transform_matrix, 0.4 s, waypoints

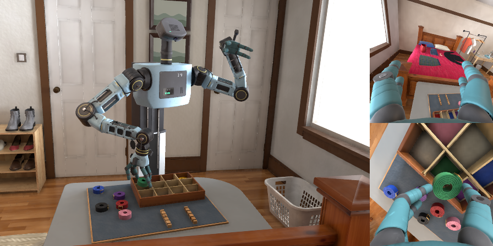R 239 -331 104, -19 -8 -98, 93 31 -21, 53, tips 18 -5 130, 19 64 131, -19 92 115, -19 -28 131. L 407 157 711, 80 -59 -13, -56 -80 21, 112, tips 19 66 131, 19 -66 131, -19 -66 131, -19 66 131. Base. Camera 1416 -1171 739, -69 68 -24, 69 72 4
right matrix: -0.316 0.929 -0.194 0.239 0.949 0.306 -0.079 -0.331 -0.014 -0.209 -0.978 0.104; gripper: 0.053; thumb: 0.018 -0.005 0.130; index: 0.019 0.064 0.131; middle: -0.019 0.092 0.115; ring: -0.019 -0.028 0.131
left matrix: 0.228 -0.562 0.795 0.407 0.099 -0.799 -0.593 0.157 0.969 0.214 -0.127 0.711; gripper: 0.112; thumb: 0.019 0.066 0.131; index: 0.019 -0.066 0.131; middle: -0.019 -0.066 0.131; ring: -0.019 0.066 0.131
base: 0.000 0.000 0.000

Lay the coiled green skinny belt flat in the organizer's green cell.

right matrix: -0.347 0.914 -0.210 0.233 0.938 0.338 -0.078 -0.319 0.000 -0.224 -0.975 0.101; gripper: 0.038; thumb: 0.018 -0.001 0.128; index: 0.019 0.055 0.134; middle: -0.019 0.092 0.116
left matrix: 0.227 -0.562 0.795 0.407 0.099 -0.799 -0.593 0.157 0.969 0.214 -0.126 0.711
